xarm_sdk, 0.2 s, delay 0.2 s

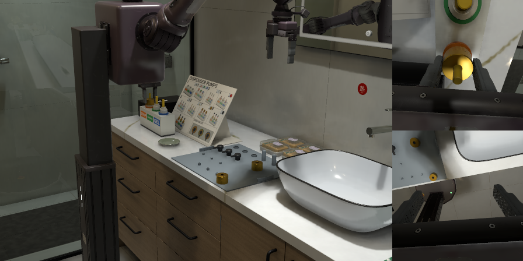R 459 -317 499, 0 0 -100, 0 -100 0, 110. L 366 693 143, 0 0 -100, -100 -8 0, 45. Base. Camera -519 -1685 746, 42 86 -29, 90 -44 0
right.set_servo_cartesian([459.4, -317.0, 499.2, 180.0, 0.1, 0.0])
right.set_gripper_position(850)
left.set_servo_cartesian([366.2, 693.3, 142.8, -179.9, 0.1, -85.6])
left.set_gripper_position(346)
base.move(0.0, 0.0, 0.0)

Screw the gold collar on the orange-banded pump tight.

right.set_servo_cartesian([459.8, -316.9, 499.1, 180.0, 0.1, 0.0])
left.set_servo_cartesian([367.0, 693.3, 142.4, -180.0, 0.0, -108.2])
left.set_gripper_position(307)
